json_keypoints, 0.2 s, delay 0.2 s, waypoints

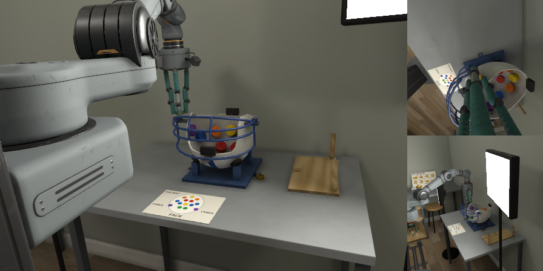R 692 121 231, 0 0 -100, 91 42 0, 33. Base. Camera -197 -344 437, 88 38 -29, 38 -92 -7
{"arm": {"points": [691.1, 120.5, 351.1, 667.6, 109.7, 231.0, 715.5, 131.8, 231.2]}, "base": [0.0, 0.0, 0.000]}

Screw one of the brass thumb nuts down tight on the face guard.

{"arm": {"points": [691.5, 120.9, 351.3, 682.1, 103.4, 231.2, 701.2, 139.5, 231.4]}, "base": [0.0, 0.6, 0.000]}
